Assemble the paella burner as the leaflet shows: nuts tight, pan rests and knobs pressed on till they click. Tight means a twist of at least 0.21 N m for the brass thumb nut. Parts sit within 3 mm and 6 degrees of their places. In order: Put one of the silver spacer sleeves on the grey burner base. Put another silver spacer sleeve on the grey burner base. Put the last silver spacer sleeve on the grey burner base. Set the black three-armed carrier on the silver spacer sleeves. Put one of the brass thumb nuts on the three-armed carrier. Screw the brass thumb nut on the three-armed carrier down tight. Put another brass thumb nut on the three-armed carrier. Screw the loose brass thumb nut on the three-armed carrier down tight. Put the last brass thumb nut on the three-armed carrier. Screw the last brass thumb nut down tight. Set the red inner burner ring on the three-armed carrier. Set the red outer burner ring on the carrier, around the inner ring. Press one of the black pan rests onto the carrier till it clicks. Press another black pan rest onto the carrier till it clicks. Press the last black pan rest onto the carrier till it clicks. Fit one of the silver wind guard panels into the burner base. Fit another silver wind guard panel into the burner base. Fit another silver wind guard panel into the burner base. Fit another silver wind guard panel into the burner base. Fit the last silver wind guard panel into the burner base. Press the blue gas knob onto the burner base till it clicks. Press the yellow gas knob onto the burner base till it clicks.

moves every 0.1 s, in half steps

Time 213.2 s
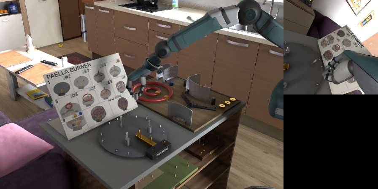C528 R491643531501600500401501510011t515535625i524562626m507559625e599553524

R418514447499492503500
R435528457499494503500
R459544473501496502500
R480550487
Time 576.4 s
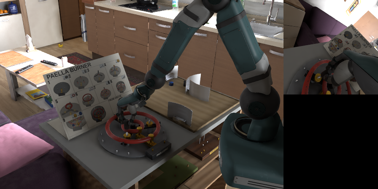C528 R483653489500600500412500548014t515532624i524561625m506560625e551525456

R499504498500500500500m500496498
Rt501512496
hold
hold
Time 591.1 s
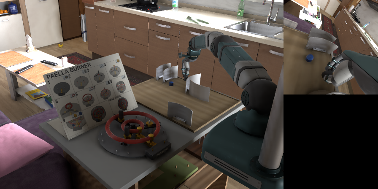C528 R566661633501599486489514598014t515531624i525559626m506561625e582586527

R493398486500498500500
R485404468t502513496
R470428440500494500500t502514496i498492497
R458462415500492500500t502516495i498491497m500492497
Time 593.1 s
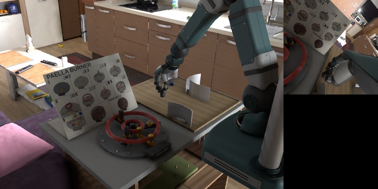C528 R522644540508599490444513582013t515532624i524559626m506561625e571524475

R444500396497476501500
R446500397498474499500
R448504404500476500500
R452510413499478502500
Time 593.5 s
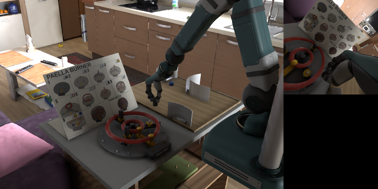C528 R512644520510599491431513571013t515532624i524559626m506561625e569521467

R460524433497484501500
R471538452497488501500
R483546475
R492540490
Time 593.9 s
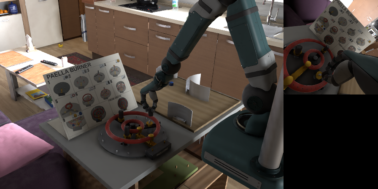C528 R507652512510599491426514566013t515532624i524559626m506561625e564523467

R495524497
R498508499t502518494m500491496
hold
hold
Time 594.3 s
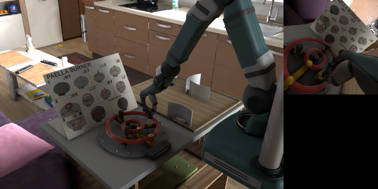C528 R507654511510599491426514566013t515532624i524559625m506561625e562524469

R500500500496516507500t501515495i499491497m500493496
R500500500490530512500t501513496i499492497m500494497
R502500501491524511500
hold
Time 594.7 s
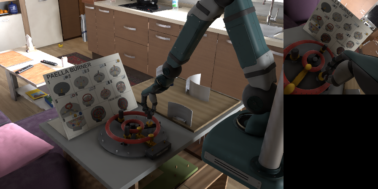C528 R507654511502599485435513575014t514531624i525558625m506561625e562524469

hold
R500500500500500500500
R500502500
R500506500
R500510500
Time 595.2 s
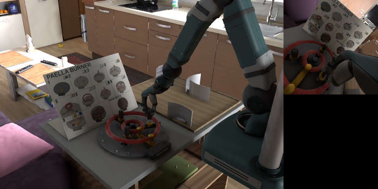C528 R507655511502599485435513575014t514531624i525558625m506561625e562524469

R500510500
R500508500
R500510500
R500512500
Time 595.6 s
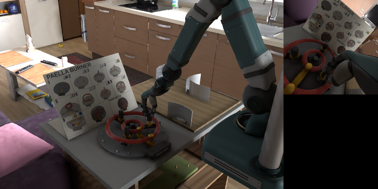C528 R507657511502599485435513575014t514531624i525558625m506561625e560525470

R502512501
R502512501t503514496m500493498
R500516500t503517495i498492498m500493498
R500500500t503520493i497491497m499492497
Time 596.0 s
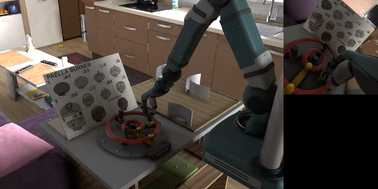C528 R507658511502599485435513575013t515531624i525557625m507561625e559526471

hold
Rt502519494m499491496
hold
hold
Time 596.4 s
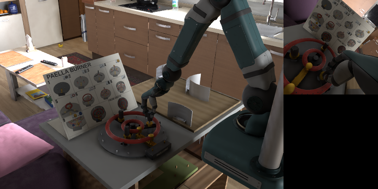C528 R507658511502599485435513575013t515532624i524558626m505561625e560526471

R500498500
R500492500t501513496i499493497m501493497
R500482500
R500480500i499493498
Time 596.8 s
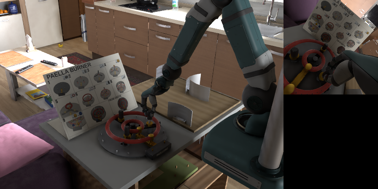C528 R507655511502599485435513575013t515531624i524558625m507561625e561525470

R501488498t500513496
R500496500
hold
hold
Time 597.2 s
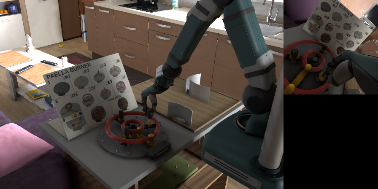C528 R507654511502599485435513575013t515531624i524558626m507561625e562524469

R498500499503476485500
R496500499504452472500
R494500498506440466500
R495500497505438467500
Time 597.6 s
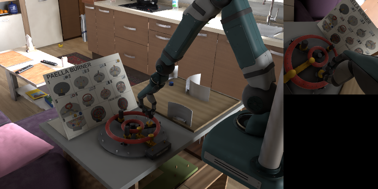C528 R507654511522597491420523556013t515531624i524558626m507561625e560525470

R495500497503438471500
R493500496502438472500
R496502495500438474500
R499502494499436473500
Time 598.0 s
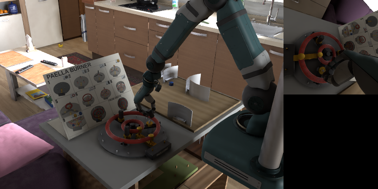C528 R507654511544589510410542512013t515531624i524558626m507561625e556527471

R498500496498436474500
R498500496497436476500
R499502494494434477500t501513496m499493497
R501502496493434478500
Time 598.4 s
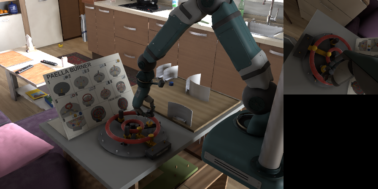C528 R507654511549582530424557469013t515531624i524558626m506561625e552530472

R501500496490436482500t502514496
R502500497489436481500
R504500498486434481500t501513496
R503500499484434485500t501515495i498492497m500492496
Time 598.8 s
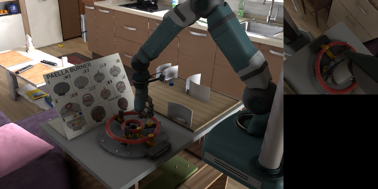C528 R507654511541579544455560434013t515531624i524558626m506561625e548533473

R503500499483436486500t501517495i498491497m500491496
R503500499480436487500t502519494i498490496m500490496
R503500499477436487500
R503498499474436488500
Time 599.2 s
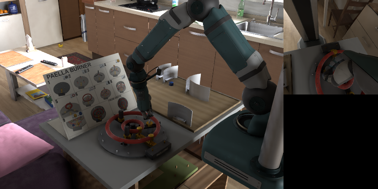C528 R507654511527583548496551414013t515531624i525558625m507561625e545536475

R504498501473438490500
R503498502471438493500
R503498502468440494500
R502498501466440494500
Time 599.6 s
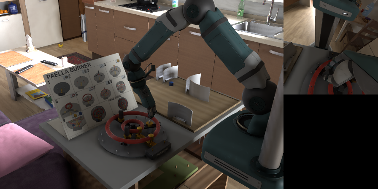C528 R508654511512592537538531413013t515531624i525558625m507561625e542539477

R502498504463442497500
R502500504462448499500
R501500503477468499500
R498500499491488499500t501513496i498494498m499493497
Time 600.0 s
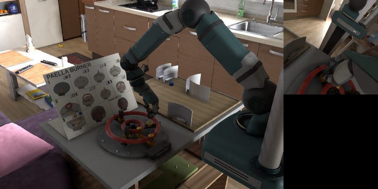C528 R508654512504598520563513424013t515531624i525558625m507561625e540543480

hold
hold
hold
R500504500
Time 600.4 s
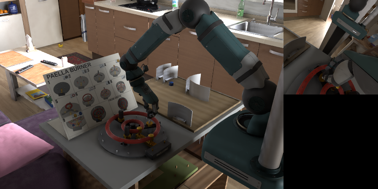C528 R508654511504598520564513424013t515531624i524558625m506561625e540543480

R500506500
R500508500
R500508500
R500510500
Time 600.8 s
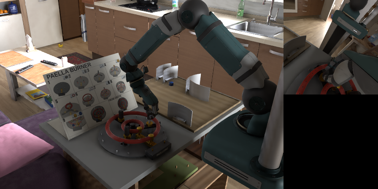C528 R508656511504598520564513424013t515531624i524558625m506561625e539544481

R500508500
R500508500
R500510500
R502512501
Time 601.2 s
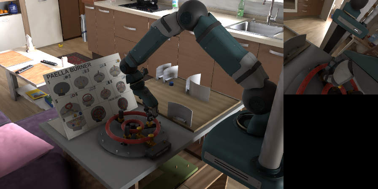C528 R508658511504598520564513424013t515531624i524558625m506561625e538545481

R502510501
R500512500t501514496
R500512500t501513496
R500512500
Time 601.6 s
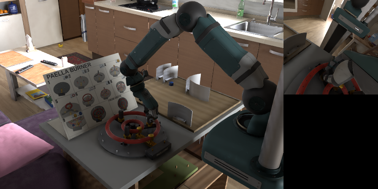C528 R508661511504598520564513424013t515531624i524558625m506561625e538546482

R500510500
Rt501515495i498493497
R500500500t502518494i498491497m500491497
Ri498492497
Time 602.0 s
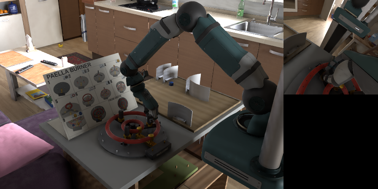C528 R508661511504598520564513424013t515531624i524558625m506561625e538546482

hold
hold
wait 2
Rt502519494i498491497m500491496
R497504501
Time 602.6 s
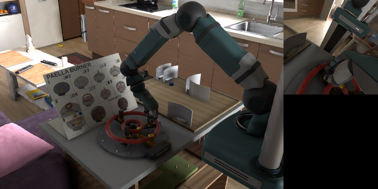C528 R508661511504598520564513424013t515531624i523558625m506561625e538546482

R497506501
hold
R500508500
R500510500
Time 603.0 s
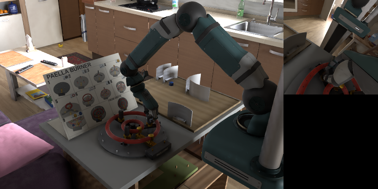C528 R508661511504598520564513424013t515531624i523558625m506561624e537546482

R499512502
R499514502
R499500502
hold
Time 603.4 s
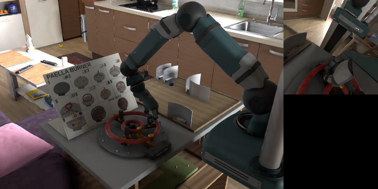C528 R508661511504598520564513424013t515531624i523558626m506561624e538546482

hold
R498502499
hold
hold
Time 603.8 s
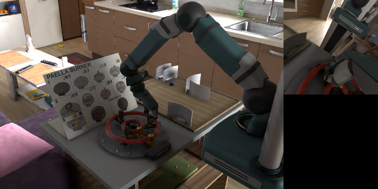C528 R508661511504598520564513424013t515531624i523558626m506561624e538546482

R500492500
R500480500
R500476500t501516495i499492497m500492497
R500478500t500513496i499494498m500493498
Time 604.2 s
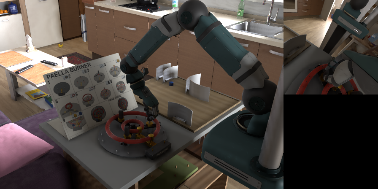C528 R508657511504598520564513424013t515531624i524558625m507561625e539545481

hold
hold
Rt501513496
hold
R500498500500502500500
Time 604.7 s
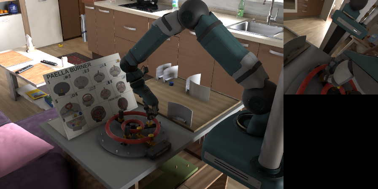C528 R508656511504598520563513424014t514532624i524558626m507562625e539544481

R498500499506512494500
R497500498512526486500
R496502499514534483500
R494502501514532483500
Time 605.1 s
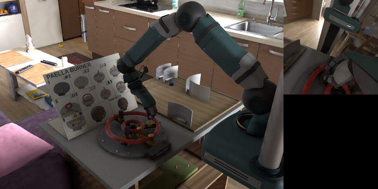C528 R508656511517595526550514414014t514532624i524558626m507562625e537546481

R498500499509520489500
R500500500
Rt502513497
hold
